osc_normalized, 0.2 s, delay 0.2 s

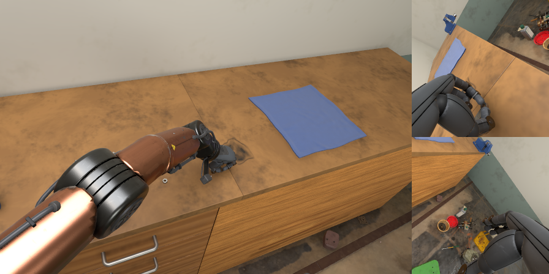R 600 55 206, 0 1 -100, 100 0 0, 81, tips 13 -10 103, 18 89 104, 3 90 105, -11 90 102. L 618 503 17, 5 9 -100, -100 -1 -5, 2, tips 15 -27 91, 15 -47 91, 6 -37 53, -9 -35 47. Camera 309 97 685, 34 59 -73, 92 -38 13

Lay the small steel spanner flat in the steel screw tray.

[0.000, 0.000, 0.000, 0.000, 0.000, 0.000, -1.00, 0.000, 0.000, 0.000, 0.000, 0.000, 0.000, 0.000, 0.000, 0.000, 0.000, 0.000, 0.000, 0.001, 0.000, 0.002, 0.000, 0.000, 0.000, 1.00, 0.000, 0.000, 0.000, 0.000, 0.000, 0.000, 0.000, 0.000, 0.000, 0.000, 0.000, 0.000]
